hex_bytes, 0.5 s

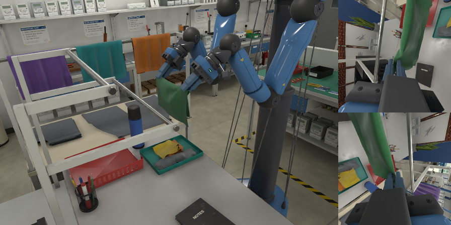R -55 332 1014, -64 67 -37, -58 -74 -35, 9. L 44 329 848, -73 66 -18, 58 74 35, 11. Base. Camera 834, -2 45 89, 100 5 0

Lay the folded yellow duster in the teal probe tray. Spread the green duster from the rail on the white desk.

97D5CAA6091D81580BF2C60AA45A006EA7E27C4EF7800800800
